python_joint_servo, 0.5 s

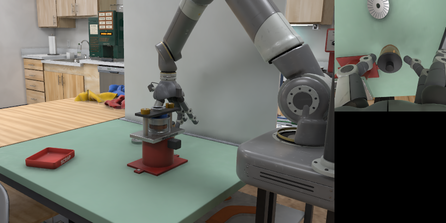R joints -9 31 -25 103 2 58 56, 590 -98 82, -1 0 -100, -10 -99 0, 75, tips 0 -50 176, 30 120 162, 0 48 178, -30 120 162. Torso joints 688. Camera -218 831 415, 64 -74 -22, -75 -66 1
arm.servo_j([-0.165, 0.547, -0.443, 1.798, 0.030, 1.015, 0.985])
arm.gripper.move(0.075)
arm.move_thumb(0.000, -0.050, 0.176)
arm.move_index(0.030, 0.120, 0.162)
arm.move_middle(0.000, 0.048, 0.178)
arm.move_ring(-0.030, 0.120, 0.162)
torso.move(0.688)

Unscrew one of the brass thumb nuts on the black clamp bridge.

arm.servo_j([-0.179, 0.511, -0.460, 1.783, -0.009, 1.075, 0.990])
arm.gripper.move(0.076)
arm.move_thumb(0.000, -0.051, 0.176)
arm.move_index(0.030, 0.126, 0.157)
arm.move_middle(0.000, 0.049, 0.178)
arm.move_ring(-0.030, 0.126, 0.157)
